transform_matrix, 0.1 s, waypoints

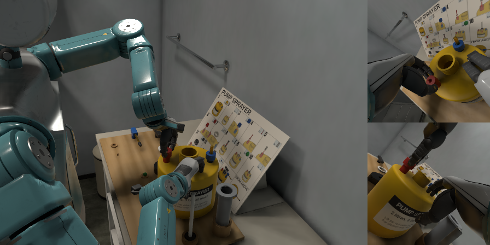R 448 -41 151, 44 34 -83, 65 52 55, 70, tips 15 4 124, 24 89 125, 6 89 125. L 408 62 204, 0 1 -100, -63 -77 -1, 25, tips 16 -26 124, 24 -66 125, 6 -66 125. Base. Camera 143 -644 696, 36 81 -47, 92 -39 5
right matrix: -0.622 0.651 0.436 0.448 0.783 0.521 0.339 -0.041 -0.006 0.552 -0.834 0.151; gripper: 0.070; thumb: 0.015 0.004 0.124; index: 0.024 0.089 0.125; middle: 0.006 0.089 0.125
left matrix: 0.773 -0.634 0.004 0.408 -0.634 -0.773 0.005 0.062 -0.001 -0.006 -1.000 0.204; gripper: 0.025; thumb: 0.016 -0.026 0.124; index: 0.024 -0.066 0.125; middle: 0.006 -0.066 0.125
base: 0.000 0.000 0.000

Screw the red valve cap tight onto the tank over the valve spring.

right matrix: -0.620 0.674 0.401 0.448 0.785 0.532 0.318 -0.042 0.000 0.512 -0.859 0.141; gripper: 0.055; thumb: 0.015 0.005 0.124; index: 0.023 0.089 0.125; middle: 0.006 0.076 0.124
left matrix: 0.011 -1.000 0.002 0.408 -1.000 -0.011 0.003 0.062 -0.003 -0.002 -1.000 0.203; gripper: 0.009; thumb: 0.017 -0.047 0.118; index: 0.023 -0.057 0.122; middle: 0.006 -0.056 0.121
